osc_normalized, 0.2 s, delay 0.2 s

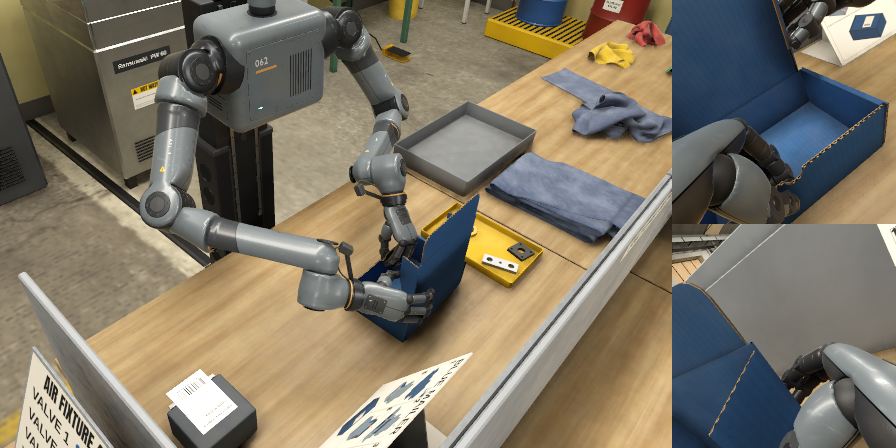R 639 -83 970, -7 93 -37, 100 8 0, 66, tips 18 -1 122, 27 82 125, 6 82 125, -16 81 121. L 488 17 877, -8 -24 -97, -99 9 6, 0, tips 17 -40 123, 24 -55 124, 6 -52 124, -13 -49 120. Base. Camera 1058 -769 1804, -53 55 -65, 69 72 5

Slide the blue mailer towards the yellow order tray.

[0.000, -0.156, 0.044, -0.041, 0.000, 0.007, -0.15, 0.001, 0.023, -0.001, 0.000, 0.000, 0.000, 0.000, 0.000, 0.000, 0.000, 0.000, 0.000, 0.000, 0.000, 0.000, 0.000, 0.000, 0.000, 1.00, 0.000, 0.000, 0.000, 0.000, 0.000, 0.000, 0.000, 0.000, 0.000, 0.000, 0.000, 0.000, 0.000, 0.000, 0.000]
